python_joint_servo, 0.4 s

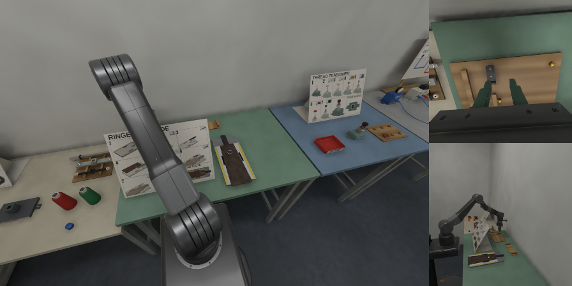R joints -22 60 59 0 61 20, 678 175 77, 0 -1 -100, 2 -100 1, 36. Torso joints 529. Base. Head -14 47. Camera -90 -18 721, 66 -17 -73, -24 -97 0
arm.servo_j([-0.378, 1.042, 1.034, -0.006, 1.063, 0.357])
arm.gripper.move(0.036)
torso.move(0.529)
base.move(0.000, 0.000, 0.000)
head.move(-0.244, 0.821)

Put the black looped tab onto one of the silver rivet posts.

arm.servo_j([-0.409, 1.087, 0.982, -0.002, 1.068, 0.385])
head.move(-0.245, 0.820)
